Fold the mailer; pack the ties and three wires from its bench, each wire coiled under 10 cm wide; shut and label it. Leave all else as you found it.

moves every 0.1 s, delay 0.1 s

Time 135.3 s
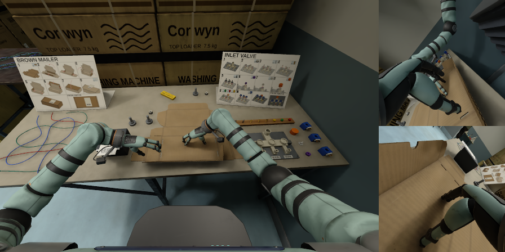C550 R505645343498600501400498497081t512489603i517586605m503591603e566606285 L458620315545589504411545494064t513501605i518424606m504424605e385601252 E500549

Ri501504498m501499502 L496533488499500495500t500491501i500507500m500504500
Rm501499503 L513537496t500498500i500501500m500501500
Ri501505498 L514524508t500492500i500504500m500502500
L503500521t500503499i500496500m500498500
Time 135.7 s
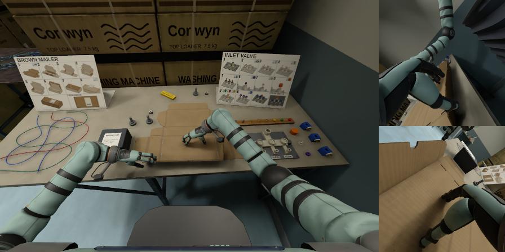C550 R505645343497600501400497497081t512489603i518587605m503590604e566606285 L457633309553585504416553494054t513494605i518428606m504427605e390607241 E500549

Rt501501501i500503499m501499503 L500486529
Ri500501500 L505483532
L515485529
L524487524t499501500e515503525
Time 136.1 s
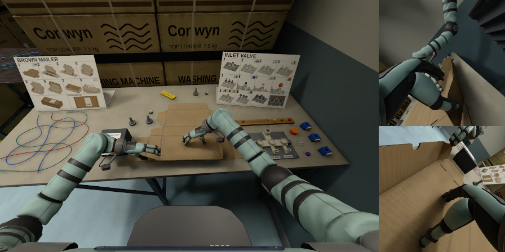C550 R505644343496600501400496498081t513489603i518590604m504590605e566606285 L458630320553585504415553494059t514497604i518425606m504425605e391606252 E500549

Rm500499502 L529491516
Rt501502501 L531495508
L530498500t499498501
R501510499 L527501494t499497501
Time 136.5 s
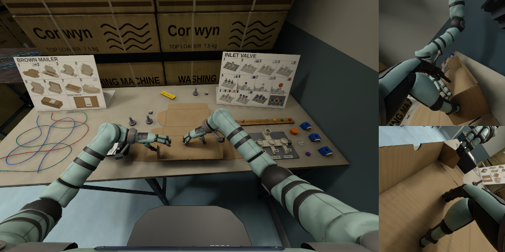C550 R505644343496600501400496497081t513489603i518590604m504590605e566606284 L470627327552585504415553494062t513500604i518425606m504425605e398608261 E500549

L522504489
L518506486t500496500
Rm500498502 L513506486
L509507487
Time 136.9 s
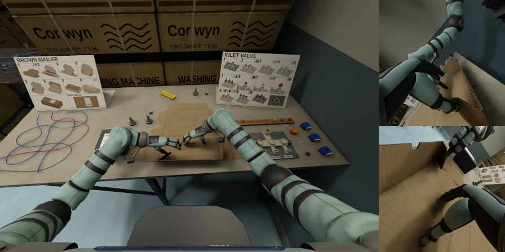C550 R505644343496600501400496497081t513489603i518590604m504590605e566606285 L481629323552585504415553494060t512498605i518425606m504425605e402611260 E500549

L506501497
L502493511
L495481519
L487468518t501500500
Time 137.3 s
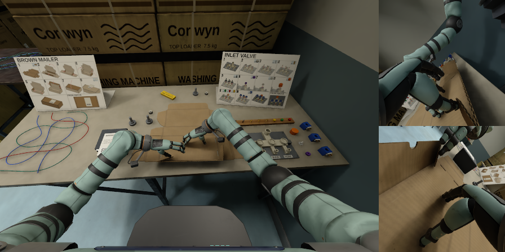C550 R505644343496600501400496497081t513489603i518590604m503590605e566606285 L483629322552585504415553494058t512496605i518425606m504425605e404612260 E500549

L475468515t501501500
L463477515
Rm499497501 L468487512500500499500
L485495506t500501500
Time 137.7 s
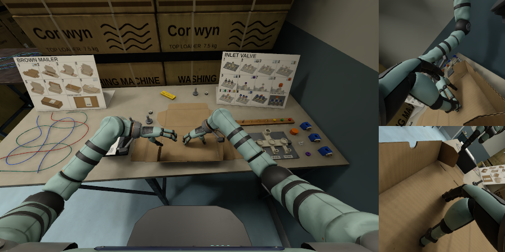C550 R505644343496600501400496497081t513489603i518590604m504590605e566606285 L473617329552585504415552494059t513496605i518425606m504425605e396605266 E500549

L497499502
hold
hold
Rm499497503
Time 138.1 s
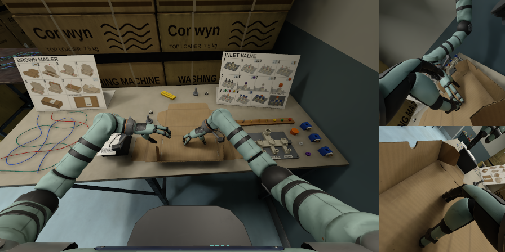C550 R505645343497600501400497497081t513489603i518590604m504590604e566606285 L469616330553585504416553494059t513497605i518425606m504425605e395603266 E500549

hold
L500499501
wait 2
Rt500502501
Lt500502500i499497500m500505499
Lt500506500i498493500m500522491
Lt500511499i496489499m501533475
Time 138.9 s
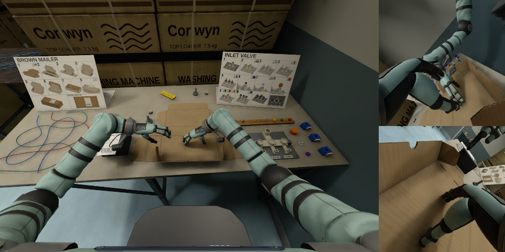C550 R505644343496600501400496497081t513489603i518590604m503590605e566606285 L469616330553585504415553494060t513497605i517424606m504425605e395603266 E500549

Rm500496502 Lt500512498i496490498m501532465
Rt501502501 Lm502518470
hold
Lm500502493
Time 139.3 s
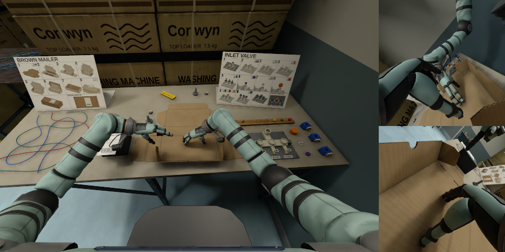C550 R505645343496600501400496497081t513489603i518590604m503590605e566606285 L469616330553585504416553494059t512509603i513412604m505462572e395603266 E500549

Li500499500m500500495
hold
hold
L494504510500500504500t501492501i500510500
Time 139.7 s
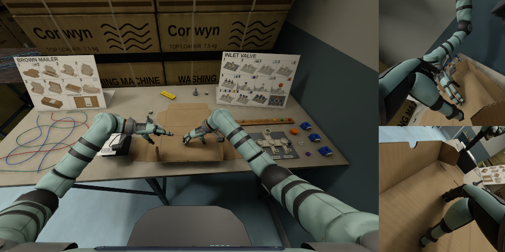C550 R505645343496600501400496497081t513489603i518590604m504590605e566606285 L469616330553585504416553494061t512511603i513410604m505463563e395603266 E500549

L489509519500501507500t501487497i500512497
Rm500496503 L487512522499501509500t500483489i500511494
L487512522499501509500t500486487i500510488
Rt500503501 L487511522500501509500t500492493i500507494
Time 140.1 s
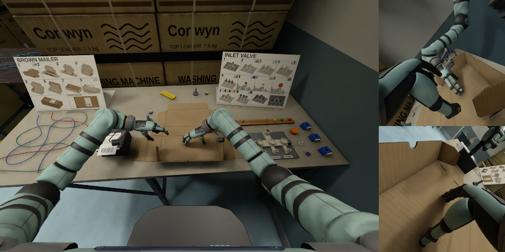C550 R505645343496600501400496497081t513489603i518590604m504590605e566606285 L465620336546589503411546495042t513498601i513423602m505463563e395600271 E500549

L487511522500500509500t499496501i500507498m500500499
L487511521500500509500t500501500i500500498
L487511521500501509500t500499498i500501499
Rm499496502 L487511521500501509500t501491497i501507498m500500498
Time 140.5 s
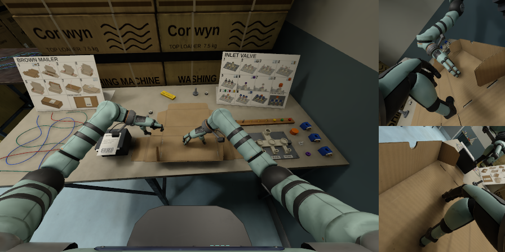C550 R505644343496600501400496497081t513490603i518590604m504590606e566606284 L459625346534594502406534495030t513490595i513431595m505463562e397596279 E500549

L487511521500500509500t501484495i502515496m500500497
L487513521500500509500t500501499i500499499m500500501
L488515520500501509500t499505499i499496498
L490518517500501507500t499509500i499492499
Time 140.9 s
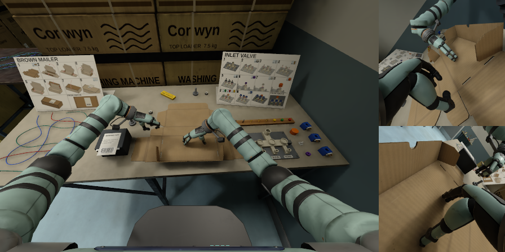C550 R505644343496600501400496497081t513490603i518590604m503590605e566606284 L453631355521598501402521497015t514480590i514441592m505463560e401591287 E500549

L493522512500500505500i499497499
L496524507
L498524502
L500515500
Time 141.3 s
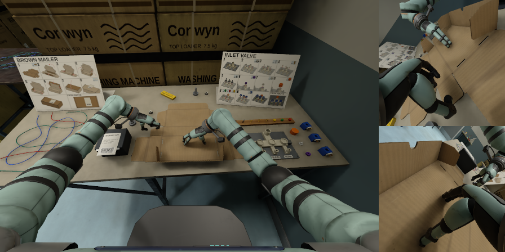C550 R505644343496600501400496497081t513490603i518590604m504590605e566606284 L449641360514599500401514497028t513489590i513433591m505463562e408590292 E500549

Rm499495501
hold
Rt501502500
Rm499495502 L499501501
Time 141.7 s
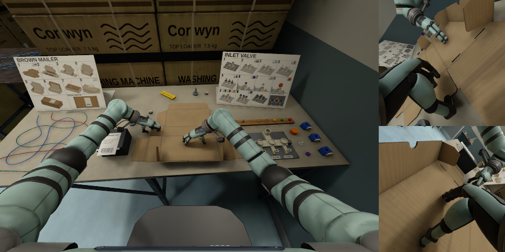C550 R505645343496600501400496497081t513489603i518590604m503590605e566606284 L450645360514599501401514497028t513489590i513433591m505463562e410591292 E500549

Rm499495503 L500506501
L501511501
L503508501
Rt500503501 L506502501
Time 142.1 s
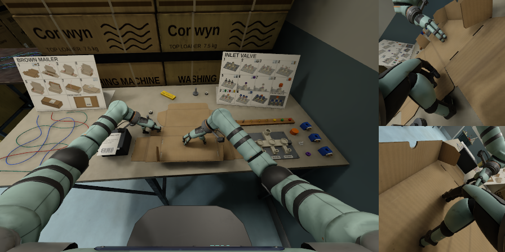C550 R505645343497600501400497497081t513489603i518590604m503590604e566606285 L450647360514599501401514497028t513489590i513433591m505463562e411592293 E500549

L508502501
Rt501503501m500494503 L507502500
L505498500
Rt501504501 L504493500
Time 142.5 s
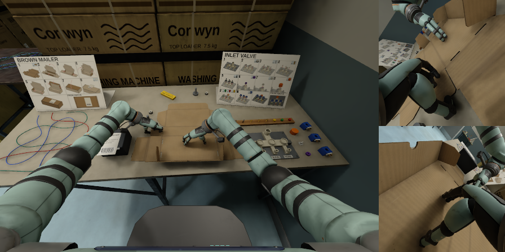C550 R505645343496600501400496497081t512489603i518590604m503590605e566606285 L452647361514599501401514497029t513489590i513433591m505463562e412592293 E500549

L504488500
Rt501505502 L505486500
Rt501506502 L507486500t500498499
L509486500t500497499
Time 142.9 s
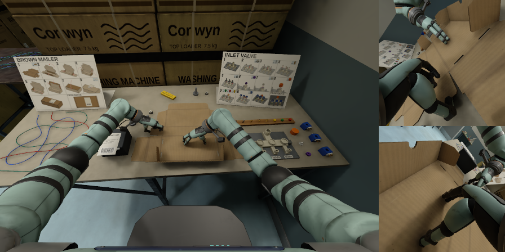C550 R505644343496600501400496497081t513489603i518590604m504589605e566606284 L453644360514599501401514497030t513491591i513433591m505463562e411592292 E500549

Rt500506502 L511486500
Rm499496503 L513487500t500496499
Rt500506501 L516488500t500495499
L520490500
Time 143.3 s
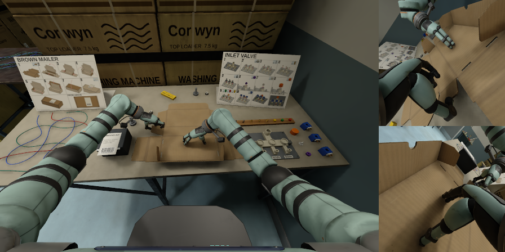C550 R505644343496600501400496497081t513490603i518590604m504589605e567606285 L456638361513599501401513497031t513491591i513433591m505463562e410590293 E500549

L522493501t501494498
Rm500497502 L523497501
Rm500498502 L523502501
Rm501498502 L521507501
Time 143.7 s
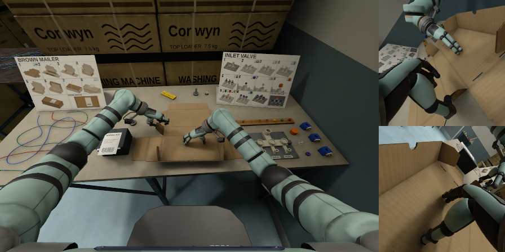C550 R505644344496600501400496497081t512492604i518590604m502589606e567606285 L463632361513599502401513497026t513487590i513433591m505463562e412589296 E500549

Rt502503500 L519510501t501502501
Rt502502500 L518513501t501505502
Rt502501500m501496501 L518516501t501508502
L519515501t501508502
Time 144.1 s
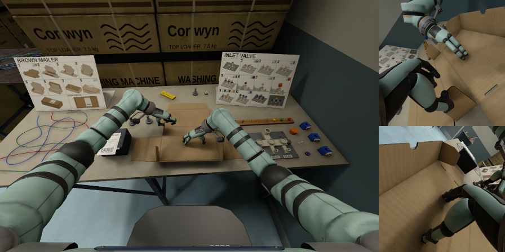C550 R504644343497600501400497497081t513494604i518590604m503591606e565606285 L471633361513599501401513497022t513482589i513433591m505463562e415590297 E500549

Rt501501500 L517513501t500505501
L515514500
L512514500
L507513500
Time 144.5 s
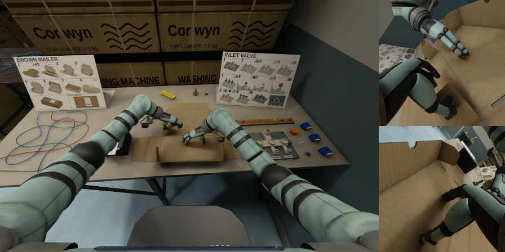C550 R505644343497600501400497497081t514493603i518590604m504590605e566606285 L478640361514599501401514497030t513491591i513433591m505463562e422592297 E500549

L504511500
L502507500t499499500
L497489500
L492471500
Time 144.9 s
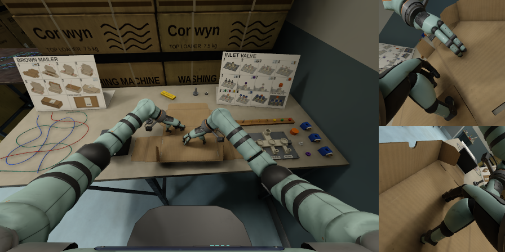C550 R505644343497600501400497497081t514493603i518590604m504590605e566606285 L481645361514599501401514497030t513491591i513433591m505463562e426593297 E500549

Rt500502500 L489461501t500499499
Rm499496502 L489462500
L493477500t500499500
L498492500
